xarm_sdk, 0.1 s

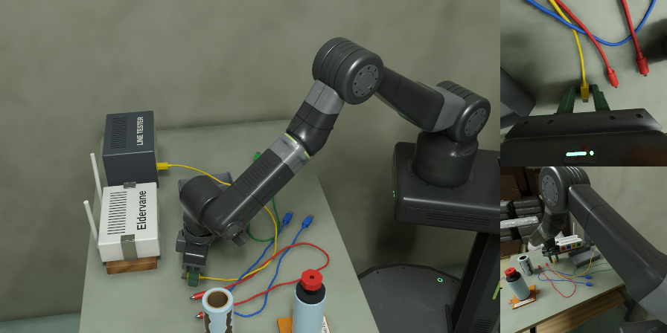R 612 414 14, 14 1 -99, -8 100 0, 32. Base. Camera 345 1195 939, 14 -78 -61, -98 -18 0
arm.set_servo_cartesian([611.6, 414.3, 14.3, -179.8, 8.1, -175.7])
arm.set_gripper_position(246)
base.move(0.0, 0.0, 0.0)

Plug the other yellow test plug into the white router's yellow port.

arm.set_servo_cartesian([611.8, 414.4, 14.6, -179.8, 8.2, -175.6])
arm.set_gripper_position(0)
base.move(0.2, 0.1, 0.0)
